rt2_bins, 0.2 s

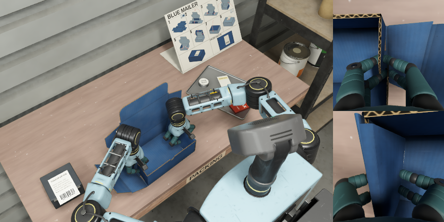R 485 -124 14, 1 -17 -99, -3 98 -17, 24, tips 19 -14 109, 19 25 109, -19 26 110, -19 -14 110. L 476 122 34, -1 0 -100, 0 100 0, 0, tips 20 -6 124, 19 -19 130, -19 -8 127, -19 6 127. Base. Camera -116 428 1193, 50 -39 -78, -62 -79 0

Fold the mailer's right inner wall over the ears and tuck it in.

0 128 128 128 128 128 128 242 128 134 123 128 118 121 128 118 121 128 137 121 128 128 128 128 128 128 255 128 128 128 128 128 128 128 128 128 128 128 128 128 128 128
